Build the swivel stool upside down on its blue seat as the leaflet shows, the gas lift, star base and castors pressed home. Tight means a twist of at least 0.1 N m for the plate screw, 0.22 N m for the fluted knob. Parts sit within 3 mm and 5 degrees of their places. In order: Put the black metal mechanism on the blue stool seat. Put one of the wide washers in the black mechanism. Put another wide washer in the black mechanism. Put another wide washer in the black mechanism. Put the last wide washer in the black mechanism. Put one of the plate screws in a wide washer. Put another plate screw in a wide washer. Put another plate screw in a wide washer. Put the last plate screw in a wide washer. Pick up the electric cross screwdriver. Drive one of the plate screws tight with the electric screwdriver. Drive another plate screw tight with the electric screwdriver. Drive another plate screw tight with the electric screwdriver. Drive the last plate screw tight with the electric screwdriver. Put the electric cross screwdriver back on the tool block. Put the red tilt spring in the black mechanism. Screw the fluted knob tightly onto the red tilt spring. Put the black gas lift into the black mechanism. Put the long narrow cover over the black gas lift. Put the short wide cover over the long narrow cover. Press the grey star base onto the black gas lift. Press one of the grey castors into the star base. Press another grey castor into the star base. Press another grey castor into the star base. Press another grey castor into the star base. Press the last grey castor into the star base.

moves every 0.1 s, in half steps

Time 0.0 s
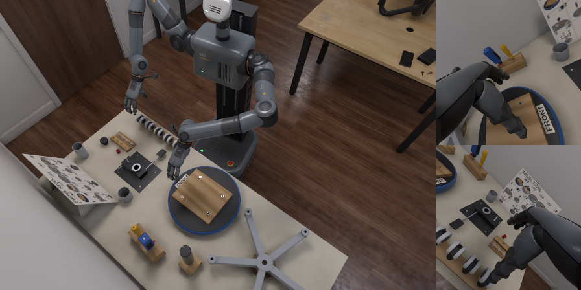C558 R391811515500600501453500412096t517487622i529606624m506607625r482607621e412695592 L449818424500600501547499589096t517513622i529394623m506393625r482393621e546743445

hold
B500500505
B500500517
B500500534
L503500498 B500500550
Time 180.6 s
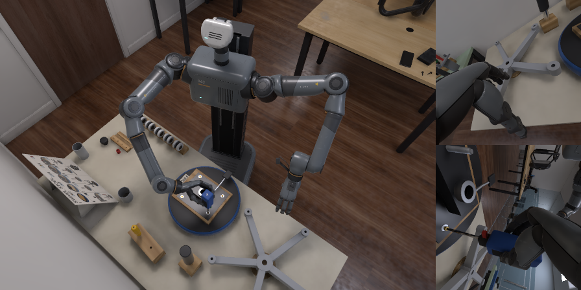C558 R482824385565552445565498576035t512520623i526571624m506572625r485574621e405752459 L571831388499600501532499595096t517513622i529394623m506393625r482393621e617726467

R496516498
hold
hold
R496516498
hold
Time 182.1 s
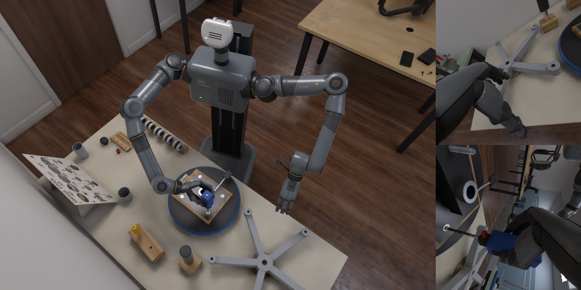C558 R482825385566552445565498576035t512520623i526571624m506572624r485574621e405753458 L571831388499600501532499595096t517513622i529394623m506393625r482393621e617726467

hold
Rt512551475
hold
hold
R496514501
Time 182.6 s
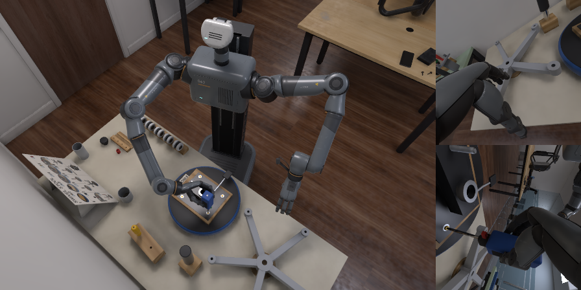C558 R482825384566552446564498577035t512519623i526569624m506571624r485573621e406753458 L571831388499600501532499595096t517513622i529394623m506393625r482393621e617726467

hold
hold
R494506499
R492500498499500503500
R492498496499490503500
R491498494500482500500
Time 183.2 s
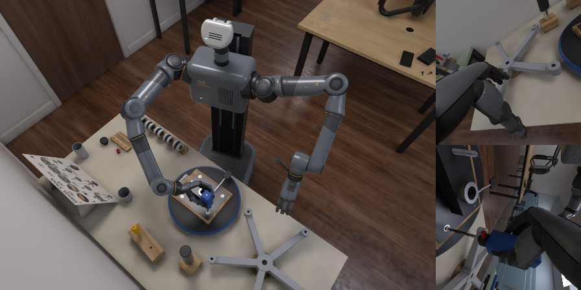C558 R482825385568553449560499580035t513519623i526570624m506571624r485573621e407753457 L571831388499600501532499595096t517513622i529394623m506393625r482393621e617726467

R494498494500480500500
R498496497500484500500e529500483
R502492499498490501500
R503488501
hold
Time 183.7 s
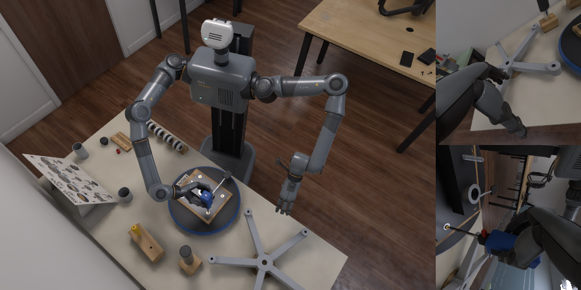C558 R481824384574553458550499587035t515519623i526571624m506572624r485572621e412753454 L571831388499600501532499595096t517513622i529394623m506393625r482393621e617726467

hold
R498498501
hold
R500496500 L501500502
R500484500500502500500
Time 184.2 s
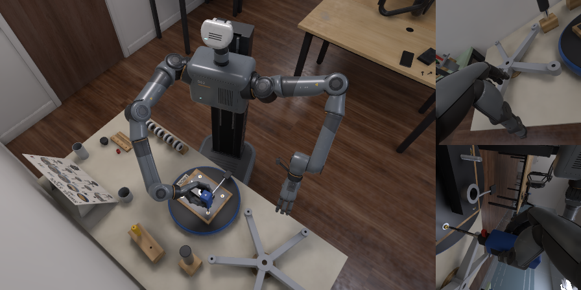C558 R481823384574553458550499587035t515520623i526571624m506572624r485572621e412752454 L571831388500600501532499595096t517513622i529394623m506393625r482393621e617726467

R498470501500504500500
R492462498500516500500
R484462494500528500500 L498500501
R471470486500534500500
R460482476500536500500
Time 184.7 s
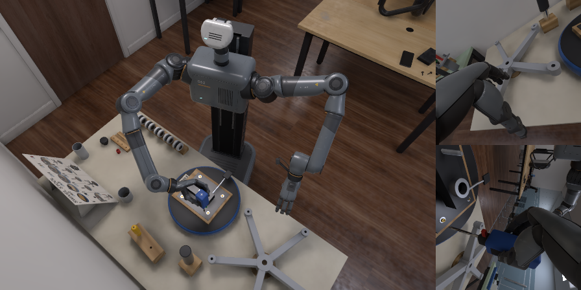C558 R477815381564553445566499576035t515520623i526571624m506572624r485572621e404745459 L571831388499600501532499595096t517513622i529394623m506393625r482393621e617726467

R455490472500536500500
R455494472500538500500
R455494472500538500500t507551475
R455494472500536500500
R457496471500536500500
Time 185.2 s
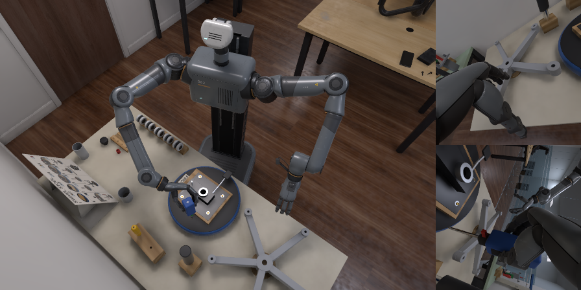C558 R463813372538554425589499545035t515520623i526571624m506572624r485572621e395745467 L571831388499600501532499595096t517513622i529394623m506393625r482393621e617726467

R456498469500538500500
R456496469500538500500
R457496471500538500500
R457496471497536499500
R457496471497536499500
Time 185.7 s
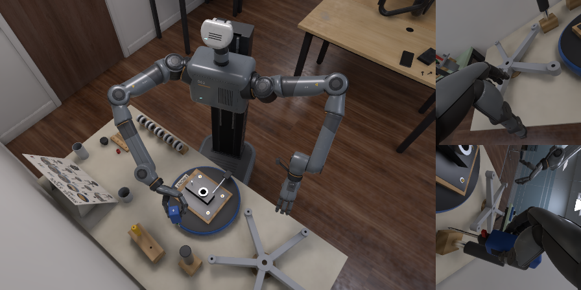C558 R449813363509554416599499510035t515520623i526571624m506572624r485572621e389749473 L571831388499600501532499595096t517513622i529394623m506393625r482393621e617726467

R457496468500538500500
R459496467500536500500
R459494467498536501500
R457494468498538501500
R457496468498538501500
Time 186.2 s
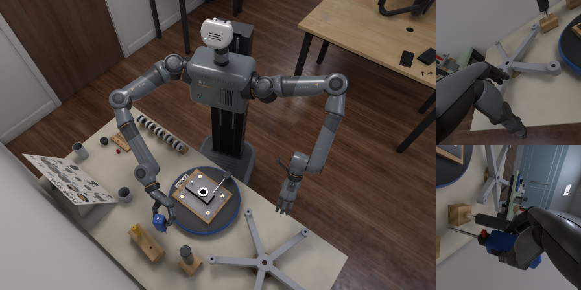C558 R436813354479554419597500475035t514520623i526571624m506572624r485572621e388760476 L571831388500600501532499595096t517513622i529394623m506393625r482393621e617726467

R456496467498536501500
R458496466499536498500
R458498466499538498500
R458502466498538501500
R462508468498536501500
